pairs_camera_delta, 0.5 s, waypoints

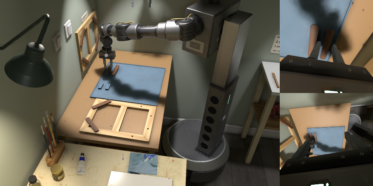R 10 -616 1932, -1 78 62, 100 2 -1, 110. L -232 -199 2021, 0 79 62, -99 -10 14, 36. Base. Camera 1163, 1 -79 -62

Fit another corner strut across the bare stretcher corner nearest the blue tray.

R: position x=+0 y=+0 z=-1 rotation rx=-0.3 ry=-0.3 rz=-0.4 | L: position x=+2 y=-10 z=+17 rotation rx=+0.1 ry=+0.1 rz=+0.4 | base forward=+0 left=+0 turn_left=+0.0
